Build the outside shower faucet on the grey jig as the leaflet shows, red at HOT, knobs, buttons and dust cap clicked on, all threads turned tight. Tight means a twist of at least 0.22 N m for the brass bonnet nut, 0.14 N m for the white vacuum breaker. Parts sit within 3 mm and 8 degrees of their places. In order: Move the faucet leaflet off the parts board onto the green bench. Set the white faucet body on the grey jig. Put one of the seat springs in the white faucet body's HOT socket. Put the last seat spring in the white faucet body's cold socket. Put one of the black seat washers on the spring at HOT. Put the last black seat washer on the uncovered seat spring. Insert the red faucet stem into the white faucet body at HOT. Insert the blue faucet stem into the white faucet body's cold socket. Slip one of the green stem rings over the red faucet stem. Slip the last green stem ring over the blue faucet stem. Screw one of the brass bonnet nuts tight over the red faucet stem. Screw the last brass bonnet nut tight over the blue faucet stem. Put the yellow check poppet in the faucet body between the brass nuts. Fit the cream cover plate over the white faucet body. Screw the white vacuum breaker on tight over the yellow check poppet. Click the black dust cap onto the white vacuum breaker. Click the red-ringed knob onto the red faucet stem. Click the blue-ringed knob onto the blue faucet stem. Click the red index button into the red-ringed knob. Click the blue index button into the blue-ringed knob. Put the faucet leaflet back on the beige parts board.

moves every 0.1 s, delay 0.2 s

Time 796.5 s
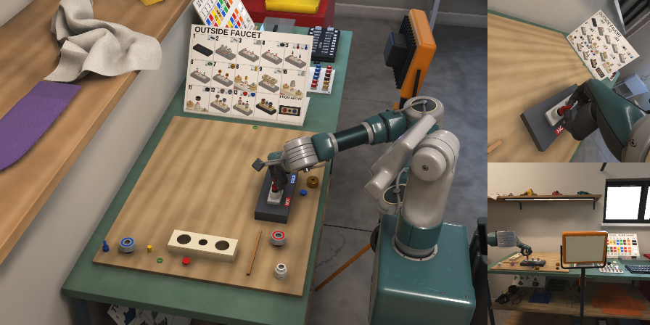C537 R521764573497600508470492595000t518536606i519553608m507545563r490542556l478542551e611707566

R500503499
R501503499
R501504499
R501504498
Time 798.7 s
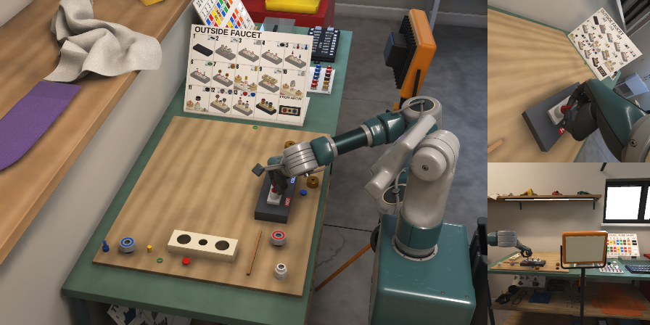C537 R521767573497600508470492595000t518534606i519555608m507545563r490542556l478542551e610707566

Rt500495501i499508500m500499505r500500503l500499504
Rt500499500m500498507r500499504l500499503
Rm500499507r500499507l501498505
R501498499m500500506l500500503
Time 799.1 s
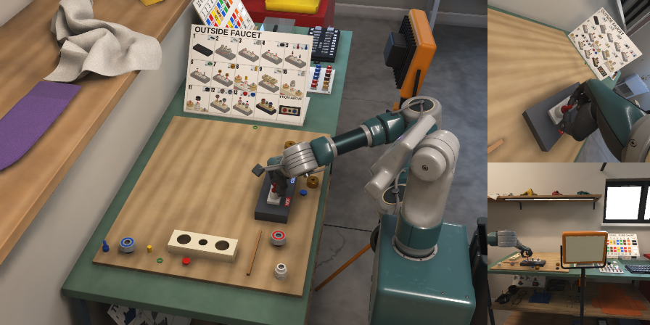C537 R521767572497600508470492595009t517529607i518562608m507544566r490542558l478541553e610707566

R501492499r500500504l500500503
R500484499r500500502l500500502
R500479499m500500501r500500502
R500479499
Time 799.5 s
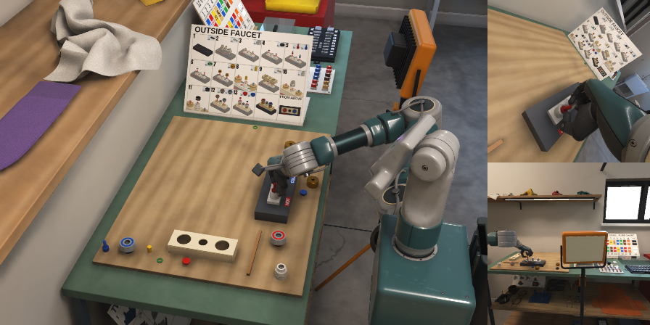C537 R521765573497600508470491595008t518530607i518564608m507543573r490541565l478540557e610707566

R501486498l501500501
hold
Rl501499501
R500499499
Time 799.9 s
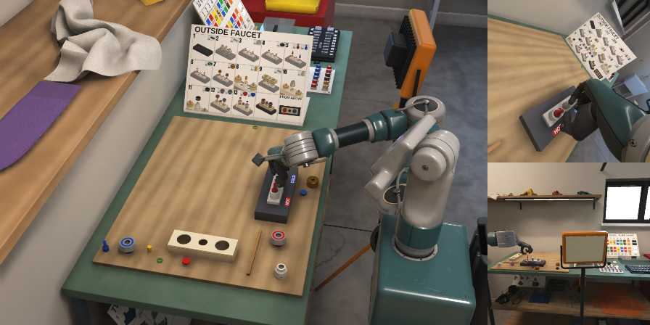C537 R521759572497600508470491595008t518530607i518564608m507543574r490541566l478540559e611707565

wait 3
R499499498
R494498497500498500500
R484496495500495499500
R472493492500492499500
R461490488500489499500
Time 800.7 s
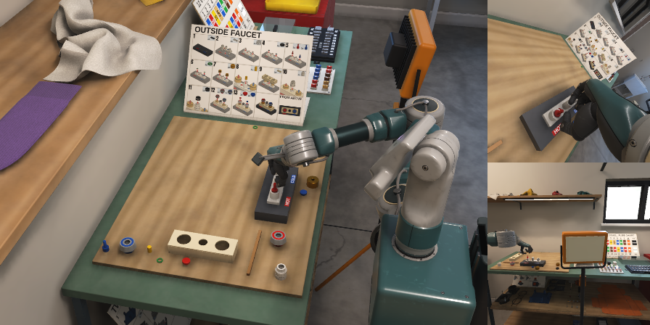C537 R519758572497600508468492594008t518530607i518564608m507543574r490540566l479539560e609708566

R453488483499487498500
R448486478498485498500
R447485473498484498500
R450484469498484499500e450516501
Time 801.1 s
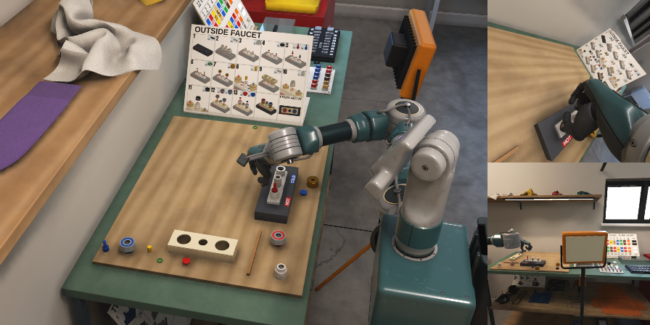C537 R503754567499600507453494588008t518530607i518564608m507543574r490540566l479539560e592714570

R456485468497485499500e454517498
R464488471496487499500e461515496
R473490476497489500500e470512495
R483492483498493500500
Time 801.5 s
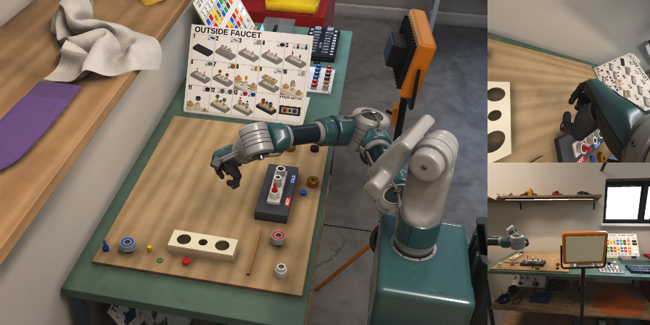C537 R484748555500600502435498576008t518530607i518564608m507543574r490540566l479539560e572720569

R493496490
R498498496500499500500
hold
hold
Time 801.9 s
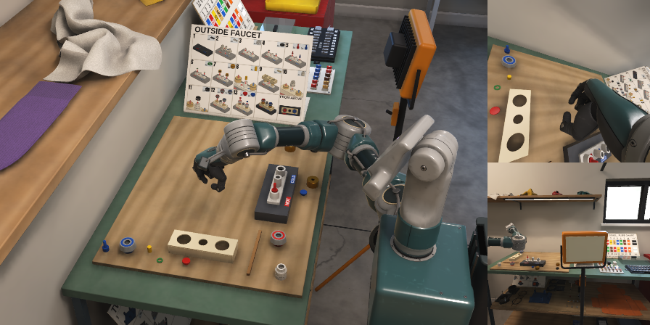C537 R478746549501600500429500571008t518530607i518564608m507543574r490540566l479539560e566722568

hold
R495495496500501501500t500498500i500502500
R487492494500502501500
R475495490501503501500
R466503487502504501500
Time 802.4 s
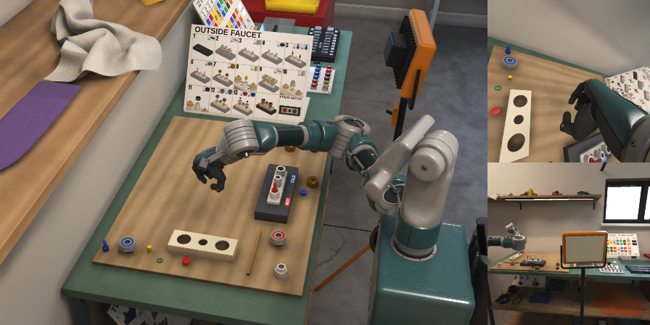C537 R476745548500600500429500571010t518529607i518565608m507543574r490540566l479539560e563722567

R457508484502505502500
R453511483503507502500
R452512482503508503500
R451512481503508503500e455499474
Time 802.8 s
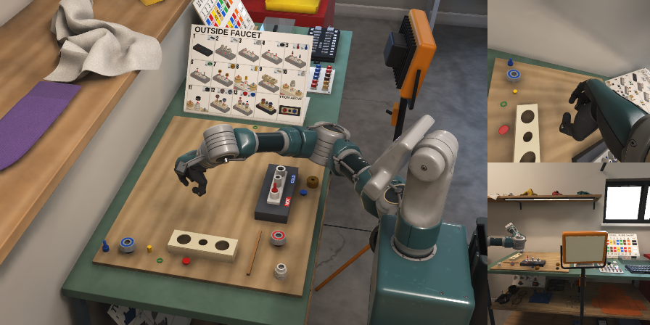C537 R461746544498600501434498575011t518528607i518566608m507543574r490540566l479539560e546725561

R451512482503507503500e458494473
R450511482503506502500e460489471
R451512482502505502500e460491467
R451512483502504502500
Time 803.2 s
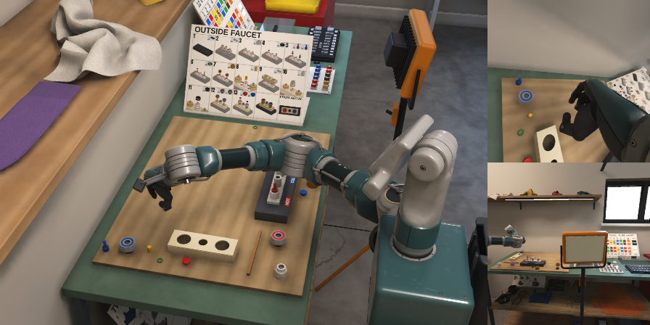C537 R441752537496600505442494581011t518528607i518566608m507543574r490540566l479539560e528724549

R454515485
R459518487
R467521492
R474523495
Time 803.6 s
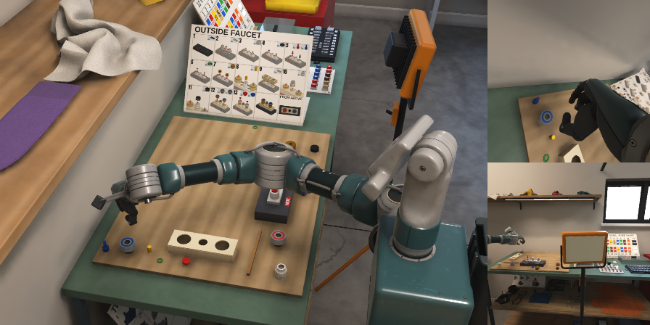C537 R421757530496600507446492584011t518528607i518566608m507543574r490540566l479539560e514722534

R483525499
R490524501
R496521503
R499515503e499502497
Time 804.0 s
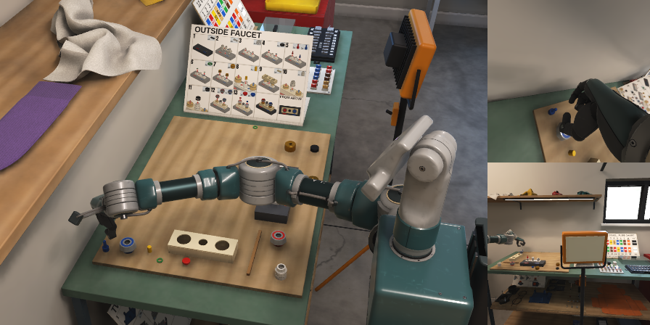C537 R411767528496600507446492584011t518528607i518566608m507543574r490540566l479539560e509725525

R500509502
hold
hold
hold
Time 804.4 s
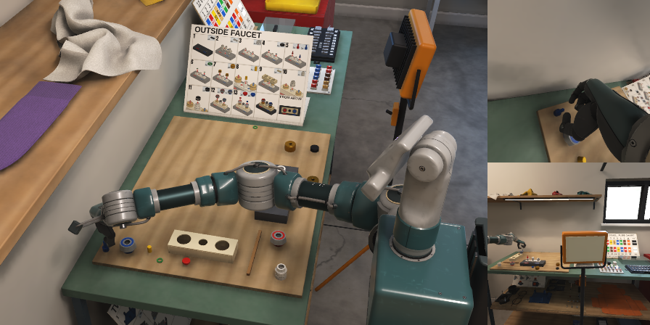C537 R410773530495600507446491584011t518528607i518566608m507543574r490540566l479539560e509725525

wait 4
R502499498
hold
hold
hold
R501505501
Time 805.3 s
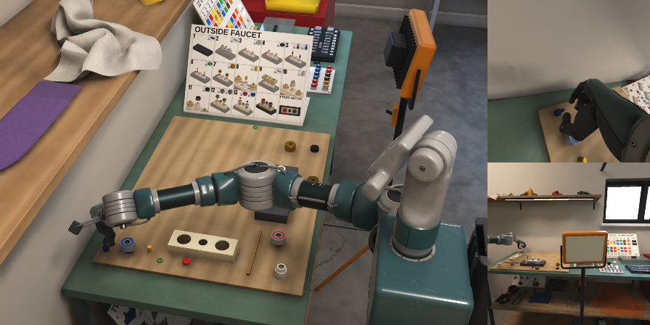C537 R410773530495600507446491584011t518528607i518566608m507543574r490540566l479539560e509725525

R500511502
R500514502
R500513501t500503500i500497500
R501511500t500505500i500495500
R501508499i501495500
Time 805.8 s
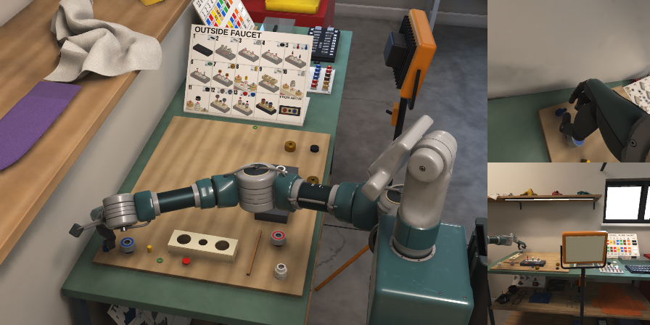C537 R410777531495600507446491584011t518528607i518566608m507543574r490540566l479539560e509727524

R501504498i501495500
Ri501495500
Rt500501500i500495500
Rt500502500i500495500
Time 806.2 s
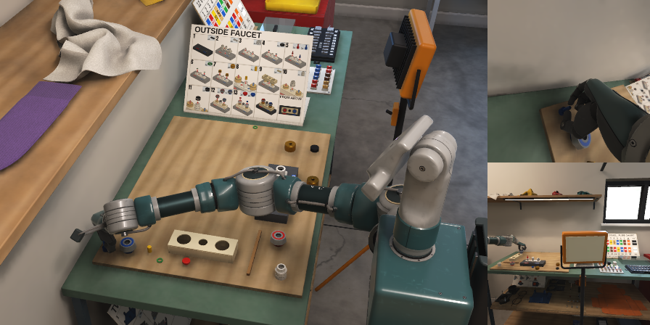C537 R410780531495600507446491584003t518533607i519559608m507543574r490540566l479539560e509729524

Rt500503500i500495500
Rt500504499i501495499
Rt500501498i500498498r500500499
R501499499t501503497i501497497m500500498r500500497l500500498
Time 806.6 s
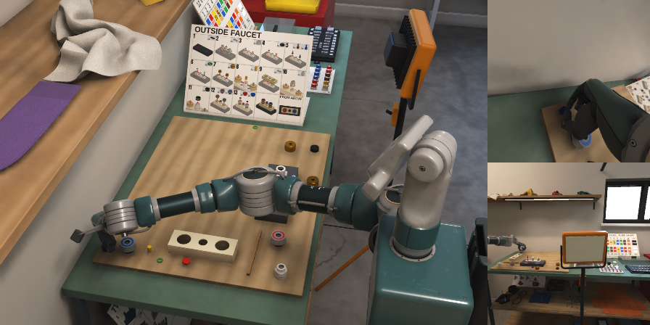C537 R410780531495600507446491584000t517535607i519554609m507543574r490540566l479539560e509729524

Rt501504497i501496497m500500497l501500497
Rm500500497r500500497
Rt500505498i501495498m500500497r500500497l501501497
Rm500500497r500500497
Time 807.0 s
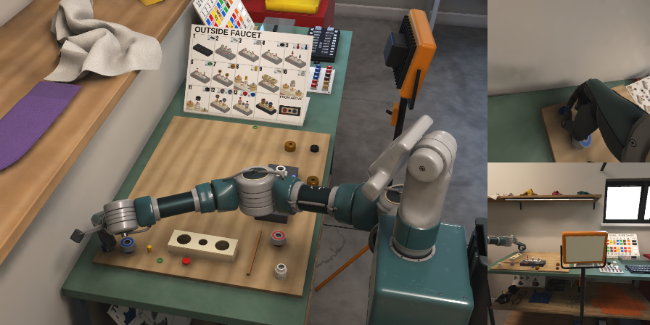C537 R410780531495600507446491584000t518535606i519554607m507543571r490540564l479539557e509729524

Ri501495498m500500497r500500497l500500498
R502494499t501506498m500500497r500500497l500500498
R503485499
R509476498500498500500i500495497m500500497r500501497l500501498
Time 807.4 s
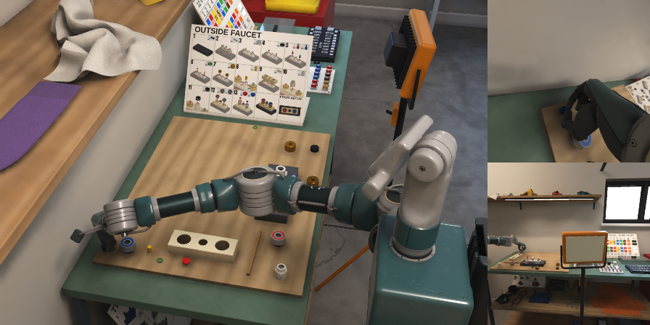C537 R410780531495600507446491584000t517535606i520553608m507543568r490540560l479539555e509728524

R520472497500495500500
R532475497500491500500
R539481496500486500500t501506497i501494497m500501498r500501499l500501499
R541487495500482499500
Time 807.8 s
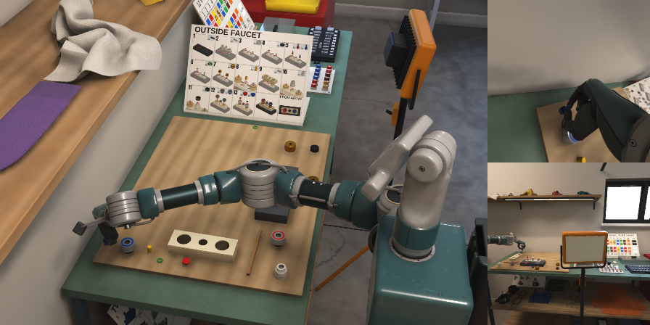C537 R415771530494600507443491581000t518536606i519553608m507543565r490541557l479540552e515725534

R541491494500480499500l500501499
R539492494499480499500m500501499r499501499
R537493495499480499500
R537493495499480499500
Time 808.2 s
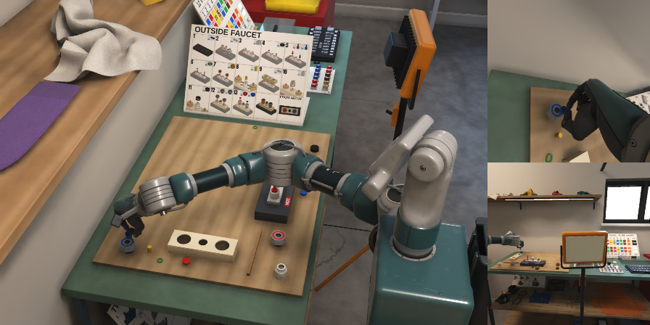C537 R431766529492599507425490565000t518536606i519553608m507544563r490542557l478542551e530724551

R538493495500480499500
R538492495500482499500
R536492495499485499500
R532493496499489499500
